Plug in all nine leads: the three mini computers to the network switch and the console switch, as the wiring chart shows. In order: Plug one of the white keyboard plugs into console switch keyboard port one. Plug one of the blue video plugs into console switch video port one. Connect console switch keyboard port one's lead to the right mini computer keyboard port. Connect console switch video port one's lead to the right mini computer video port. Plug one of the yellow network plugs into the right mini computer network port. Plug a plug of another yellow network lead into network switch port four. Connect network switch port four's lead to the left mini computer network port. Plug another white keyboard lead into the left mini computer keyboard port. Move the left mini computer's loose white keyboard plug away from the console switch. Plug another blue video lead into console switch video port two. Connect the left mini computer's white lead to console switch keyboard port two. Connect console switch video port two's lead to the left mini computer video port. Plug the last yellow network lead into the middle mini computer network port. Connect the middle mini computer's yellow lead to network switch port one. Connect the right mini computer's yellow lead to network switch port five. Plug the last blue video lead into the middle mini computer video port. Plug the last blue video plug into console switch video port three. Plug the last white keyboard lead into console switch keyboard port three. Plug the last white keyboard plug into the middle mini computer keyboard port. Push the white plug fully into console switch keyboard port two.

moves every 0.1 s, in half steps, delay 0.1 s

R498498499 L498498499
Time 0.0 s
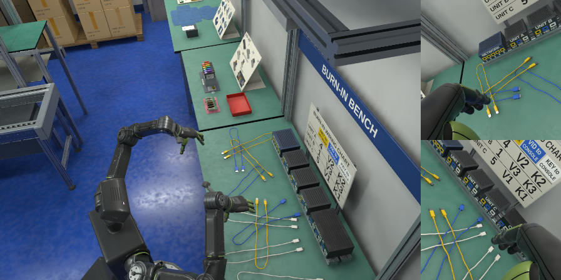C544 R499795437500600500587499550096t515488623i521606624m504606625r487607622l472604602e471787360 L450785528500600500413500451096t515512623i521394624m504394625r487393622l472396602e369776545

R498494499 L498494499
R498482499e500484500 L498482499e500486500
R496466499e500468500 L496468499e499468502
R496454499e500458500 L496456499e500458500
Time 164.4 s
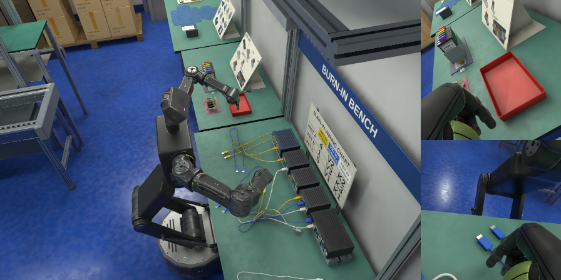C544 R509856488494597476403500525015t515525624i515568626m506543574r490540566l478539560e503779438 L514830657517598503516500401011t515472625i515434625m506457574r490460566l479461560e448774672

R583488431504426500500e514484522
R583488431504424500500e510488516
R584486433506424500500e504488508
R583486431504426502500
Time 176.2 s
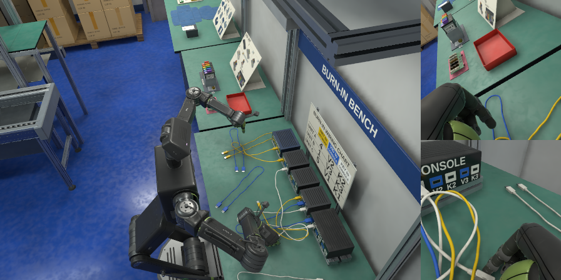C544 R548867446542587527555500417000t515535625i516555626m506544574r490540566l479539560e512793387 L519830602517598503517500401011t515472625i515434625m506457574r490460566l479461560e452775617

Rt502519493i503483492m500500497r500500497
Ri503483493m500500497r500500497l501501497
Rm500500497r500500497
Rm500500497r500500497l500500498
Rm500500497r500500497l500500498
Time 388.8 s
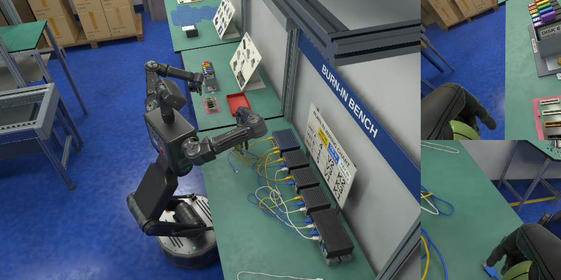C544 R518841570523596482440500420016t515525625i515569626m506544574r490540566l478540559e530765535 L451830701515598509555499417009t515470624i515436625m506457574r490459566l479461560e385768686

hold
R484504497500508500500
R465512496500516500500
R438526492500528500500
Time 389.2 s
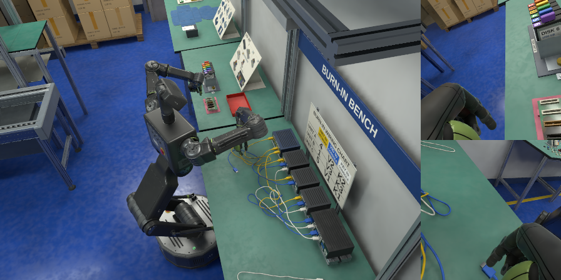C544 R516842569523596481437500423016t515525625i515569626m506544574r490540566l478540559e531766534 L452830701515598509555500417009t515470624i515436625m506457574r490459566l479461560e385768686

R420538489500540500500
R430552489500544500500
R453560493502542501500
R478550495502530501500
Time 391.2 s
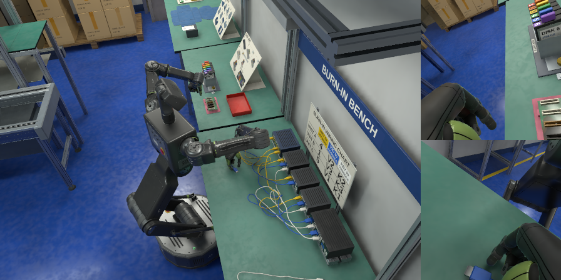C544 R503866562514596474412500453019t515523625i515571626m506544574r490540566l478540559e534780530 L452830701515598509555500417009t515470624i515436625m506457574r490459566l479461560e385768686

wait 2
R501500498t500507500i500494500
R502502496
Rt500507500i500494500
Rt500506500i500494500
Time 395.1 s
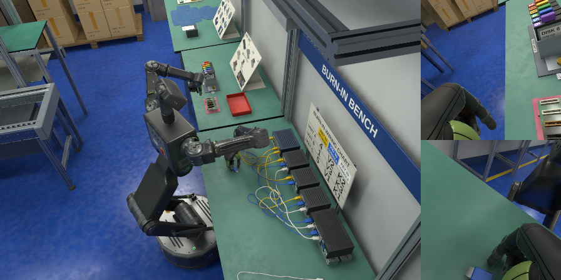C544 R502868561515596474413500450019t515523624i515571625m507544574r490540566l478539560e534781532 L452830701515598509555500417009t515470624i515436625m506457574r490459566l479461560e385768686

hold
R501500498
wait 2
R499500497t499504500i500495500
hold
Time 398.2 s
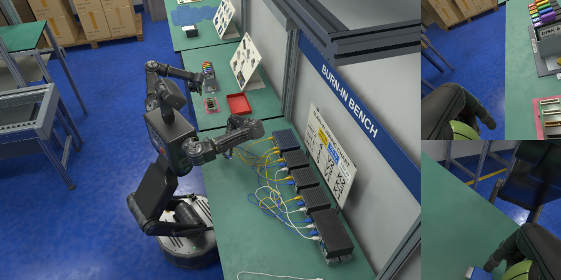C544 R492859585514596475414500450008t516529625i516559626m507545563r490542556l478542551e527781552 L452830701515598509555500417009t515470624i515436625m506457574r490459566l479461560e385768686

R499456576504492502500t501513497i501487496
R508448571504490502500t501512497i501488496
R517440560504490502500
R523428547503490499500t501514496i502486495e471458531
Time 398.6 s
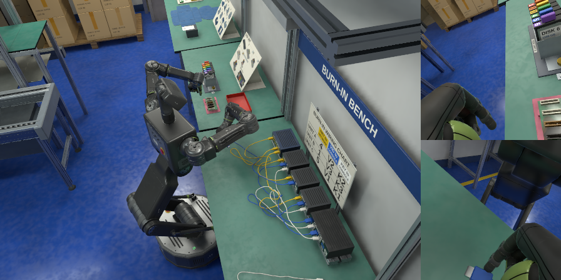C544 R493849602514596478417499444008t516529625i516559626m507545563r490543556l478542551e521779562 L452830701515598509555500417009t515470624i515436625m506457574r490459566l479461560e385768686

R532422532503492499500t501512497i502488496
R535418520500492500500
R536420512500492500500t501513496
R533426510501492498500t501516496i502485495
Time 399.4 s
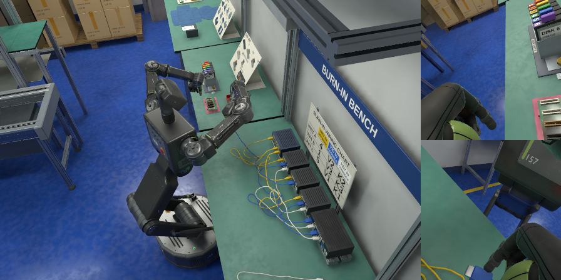C544 R505822610516597480422500437007t516530625i517559626m507545563r490543556l478542551e516767565 L452830701515598509555500417009t515470624i515436625m506457574r490459566l479461560e385768686

hold
hold
hold
hold
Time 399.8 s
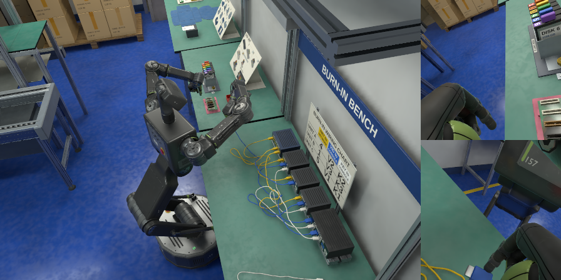C544 R505822610516597480422500437008t516529625i516559626m507545563r490543556l478542551e516767565 L452830701515598509555500417009t515470624i515436625m506457574r490459566l479461560e385768686

R497500497
R486502492500502500500
R470508485500506500500
R443516471500512500500
R422522459500518500500
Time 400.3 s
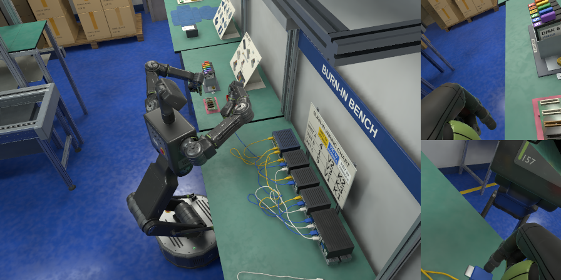C544 R498825607515597479420500441008t516529625i516559626m507545563r490543556l478542551e518767563 L452830701515598509555500417009t515470624i515436625m506457574r490459566l479461560e385768686

R417528446500520500500t501513496i502487495
R422534435502520501500t501515495i503485494
R437540420502514501500t501518495i503483494
R453542407499508502500t501520494i503481493
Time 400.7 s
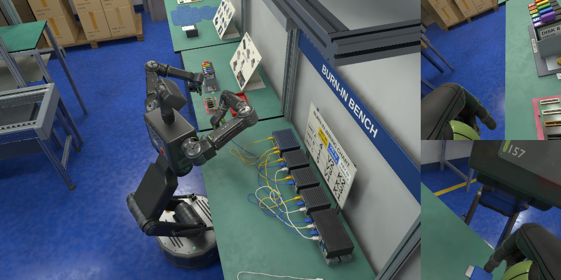C544 R482832594514596478413501451008t516529625i516559625m507545563r490543556l478542551e523766554 L452830701515598509555499417009t515470624i515436625m506457574r490459566l479461560e385768686

R470540399499506502500t502522493i504479492
R485538395t502524492i504477490
R500530391i502476489
R512520392501498503500t506523492
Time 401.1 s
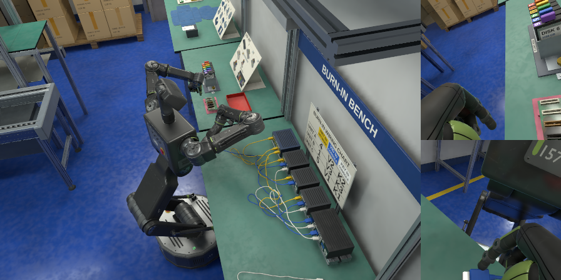C544 R478840575513596477412501453005t512531624i524558626m507545563r490543556l478542551e528768544 L452830701515598509555500417009t515470624i515436625m506457574r490459566l479461560e385768686

R522514394501496503500t509523492
R527510403t509524492i503478490
R521504426498498499500
R514502454498498499500t502525491
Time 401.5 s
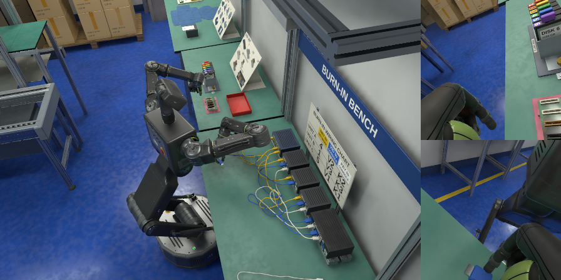C544 R482843553512597478412500452007t519529625i516558625m507545563r490543556l478542551e533769524 L452830701515598509555500417009t515470624i515436625m506457574r490459566l479461560e385768686

R507500479
Rt499518494i503485494
R501498498t498512497i502490497
Rt498511497
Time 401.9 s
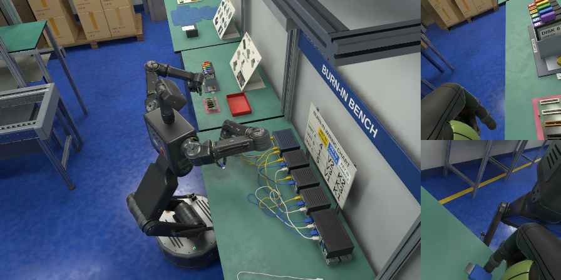C544 R484843549513597477413500451007t518530625i516559626m507545563r490543556l478542551e533769517 L452830701515598509555500417009t515470624i515436625m506457574r490459566l479461560e385768686

Ri501488496
hold
hold
B497494496
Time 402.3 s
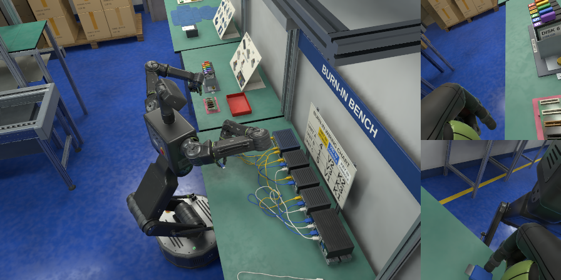C544 R484843549513597477413500451008t517530625i516560626m507545563r490543556l478542551e533769517 L452830701515598509555500417009t515470624i515436625m506457574r490459566l479461560e385768686

B492483486
B485469475
B479458466
B476451461
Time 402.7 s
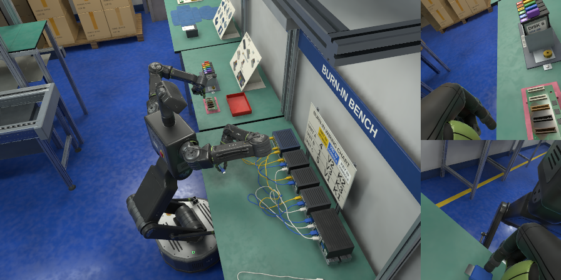C544 R485843532511596476410500457008t517530625i516560626m507545563r490543556l478542551e532769495 L463830686515599508550499413009t515470624i515436625m506457574r490459566l479461560e396768674

B475450459
B475452460
B478458465
B484468474
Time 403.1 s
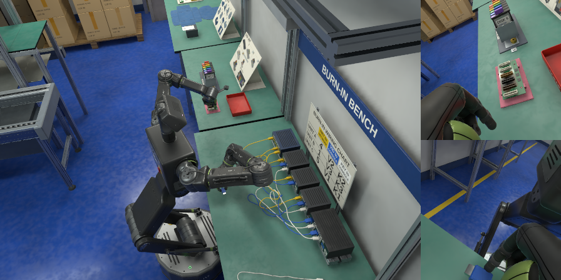C544 R483844500508597476405500468008t517530625i516560626m507545563r490543556l478542551e526769460 L479829655516598507539500408009t515470624i515436625m506457574r490459566l479461560e411768653

B491481484
Rt499511497i502487496
hold
hold
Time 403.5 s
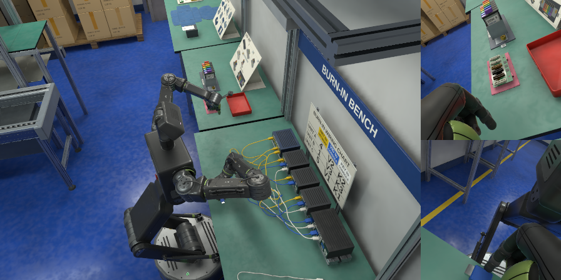C544 R482843493508597476404500471008t516530625i516560626m507545563r490543556l478542551e524769452 L483829648516598506536500407009t515470624i515436625m506457574r490459566l479461560e415768648

hold
hold
hold
hold
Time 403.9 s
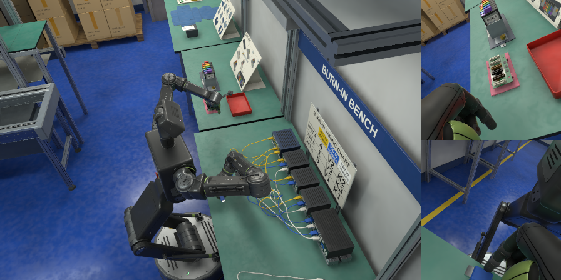C544 R482843494508597475404500471008t516529625i516559626m507545563r490543556l478542551e524769452 L483830649516598506536500407009t515470624i515436625m506457574r490459566l479461560e415768648

hold
hold
hold
hold
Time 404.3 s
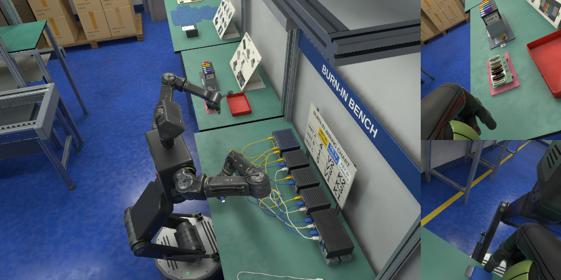C544 R482843494508597475404500471008t516529625i516559626m507545563r490543556l478542551e524769452 L483830649516598506536500407009t515470624i515436625m506457574r490459566l479461560e415768648

R512492490500492500500
R532484482502484500500t500513497i502486495
R561474470502470500500
R584464460502458500500
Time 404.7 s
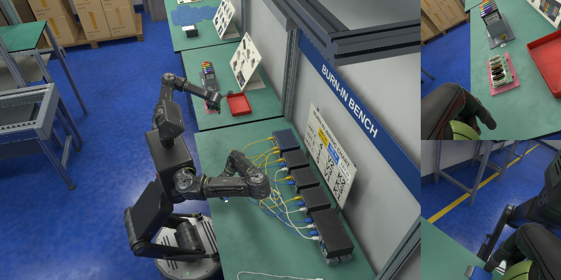C544 R490840490510597477409500459008t515529625i516559626m507545563r490543556l478542551e522768448 L483830649516598506536500407009t515470624i515436625m506457574r490459566l479461560e415768648

R597458454502452500500t501515496i503485494
R604456450502448500500t502518495i503482493
R606456450502448502500t502521493i503480492e477478461
R604458450502448502500t503524492i504478490e474466466
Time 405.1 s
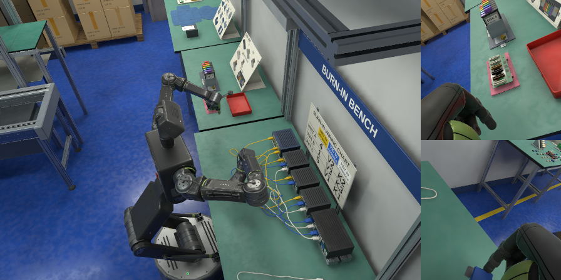C544 R509832482516597484427500432008t515529625i516558625m507545563r490543556l478542551e519766440 L483830649516598506536500407009t515470624i515436625m506457574r490459566l479461560e415768648

R602464441500446500500t503526491i505475489e469464461
R599474432500446500500t503528489i505473487e465478450
R592490421500456500500e466506438
R584506407500464498500e463526429
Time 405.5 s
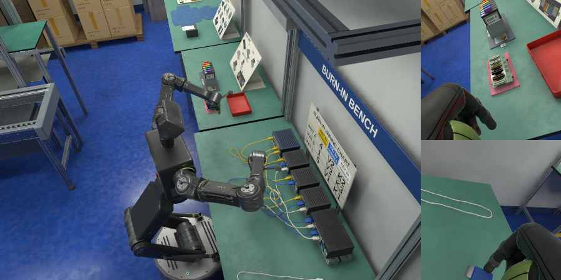C544 R531826469519598491457500410007t515530625i516558625m507545563r490543556l478542551e513760431 L483830649516598506536500407009t515470624i515436625m506457574r490459566l479461560e415768648

R576518399498468498500e460540425
R568526397498468498500
R566528397498468498500
R567528399498468498500
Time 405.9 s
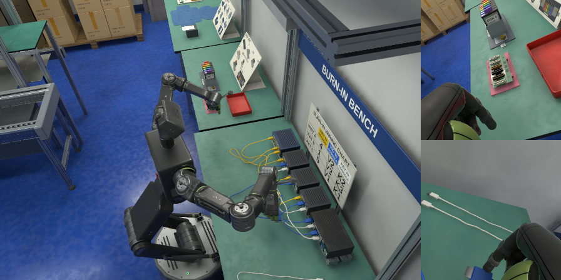C544 R549831445521598497483501402007t515530625i517559625m507545563r490543556l478542551e501770412 L483830648516598506536500407009t515470624i515436625m506457574r490459566l479461560e415768648

R567532401500468498500e453558448
R568540406498468498500e460560457
R569560422495462497500t504528490e475546474
R568574448493456496500e494536491
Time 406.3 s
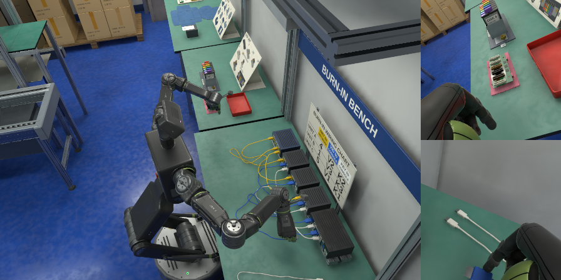C544 R565841426521598501508500400007t515530625i517559625m507545563r490543556l478542551e494781404 L483830648516598506536500407009t515470624i515436625m506457574r490459566l479461560e415768648

R556562475495470497500e509524504
R542540494
R529522506
R517514506t505528489i504473487
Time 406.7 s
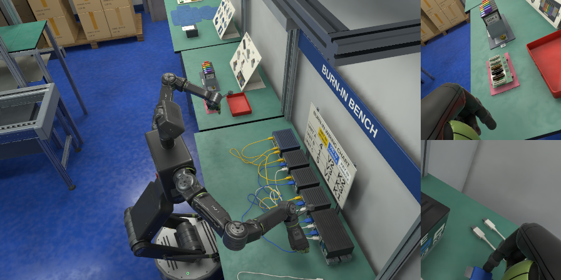C544 R575851423521598502521497402007t515530625i517558625m507545563r490543556l478542551e497784406 L483830648516598506536500407009t515470624i515436625m506457574r490459566l479461560e415768648

R506506501t505525491i504476489
Rt504517495i502483494
Rt502513496i502487495
Rt500513496
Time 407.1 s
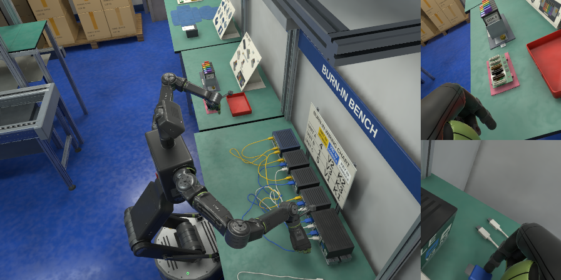C544 R576852423522598502521497402007t518530625i516559626m507545563r490543556l478542551e498784407 L483830648516598506536500407009t515470624i515436625m506457574r490459566l479461560e415768648

hold
hold
R498496502
R497496504
hold
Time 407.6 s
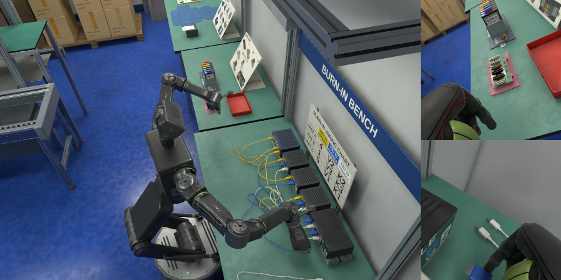C544 R576852423522598502521497402008t518529625i516559625m507545563r490543556l478542551e498784407 L483830648516598506536500407009t515470624i515436625m506457574r490459566l479461560e415768648

hold
hold
R506498501500498500500t499514496
R512496500
R524496503500498500500
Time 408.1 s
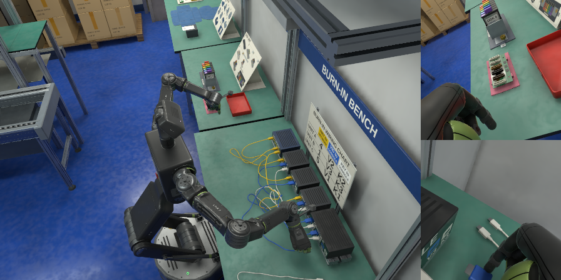C544 R577852424522598502522497402008t517529625i516559625m507545563r490543556l478542551e499784408 L483830648516598506536500407009t515470624i515436625m506457574r490459566l479461560e415768648

R534496505500496500500
R538494506500494500500
R538494506500496500500
R528494504500498500500
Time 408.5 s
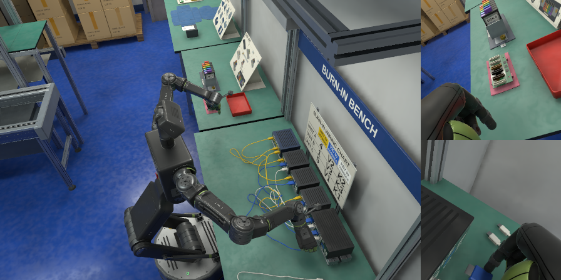C544 R583852424521598503524497403008t517529625i516559625m507545563r490543556l478542551e503783411 L483830648516598506536500407009t515470624i515436625m506457574r490459566l479461560e415768648

R518496504500498500500
R510496502
R506496501
R506496501
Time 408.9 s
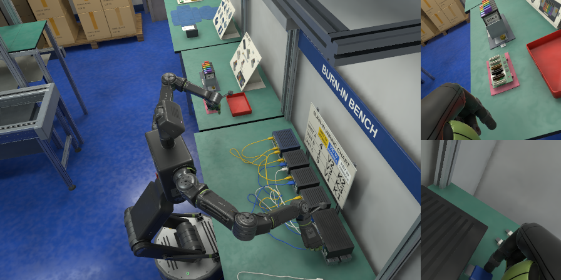C544 R588852425521598503525498403008t517529625i516559625m507545563r490543556l478542551e506783414 L483830648516598506536500407009t515470624i515436625m506457574r490459566l479461560e415768648

R506498501
R504498501
R504496501
Rt501516496i503483494
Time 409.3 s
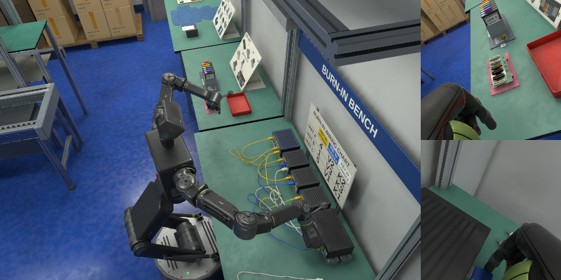C544 R590852425521598503525498403008t515529624i516559625m507545563r490543556l478542551e507783415 L483830648516598506536500407009t515470624i515436625m506457574r490459566l479461560e415768648

Rt502519494i504480492
Rt503521493i504478491
Rt503524492i504475489
Rt504526491i503473487
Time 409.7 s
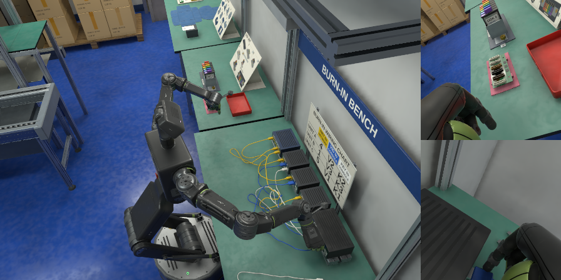C544 R590852425520598503525498403007t515530624i519559626m507545563r490543556l478542551e507783415 L483830648516598506536500407009t515470624i515436625m506457574r490459566l479461560e415768648

Rt504527490i503471486
Rt505527490i505472486
hold
R499498504500506498500
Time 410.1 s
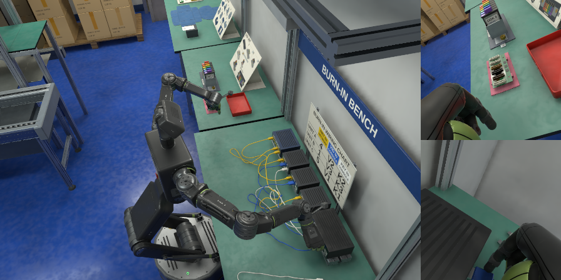C544 R590852425521598503525498403007t514530624i516559625m507545563r490543556l478542551e507783416 L483830648516598506536500407009t515470624i515436625m506457574r490459566l479461560e415768648

R499498506500512498500
R499496506500514498500
R499496506500516498500
R501498506500514498500
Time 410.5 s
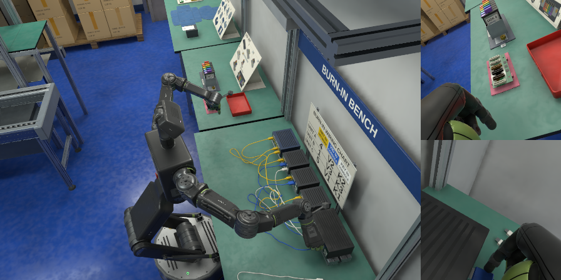C544 R590852425522598501517497401007t514530624i516559625m507545563r490543556l478542551e509783418 L483830648516598506536500407009t515470624i515436625m506457574r490459566l479461560e415768648

R501498506500510498500
Rt506527490i505473487
hold
hold
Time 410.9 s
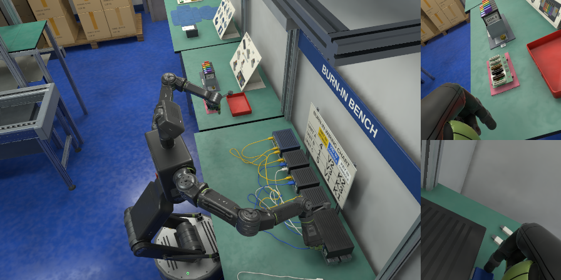C544 R589852426522598500511497401007t514530624i516559625m507545563r490543556l478542551e510784419 L483830648516598506536500407009t515470624i515436625m506457574r490459566l479461560e415768648

R498498502
R496498501
R494496501
R494496501
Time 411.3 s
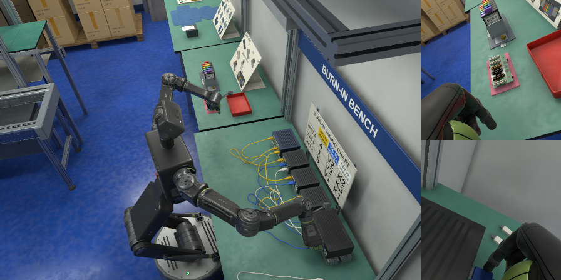C544 R589852426522597500511497401007t515530624i517559625m507545563r490543556l478542551e509783418 L483830648516598506536500407009t515470624i515436625m506457574r490459566l479461560e415768648

Rt505524491i504476489
Rt504516496i502483494
Rt503513497i502487496
hold
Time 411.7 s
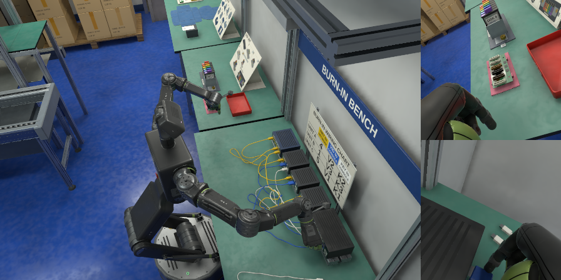C544 R589852426522597500511498401007t518529625i516559625m507545563r490543556l478542551e509783418 L483830648516598506536500407009t515470624i515436625m506457574r490459566l479461560e415768648

Rt501514496i502487495
hold
hold
R496498497
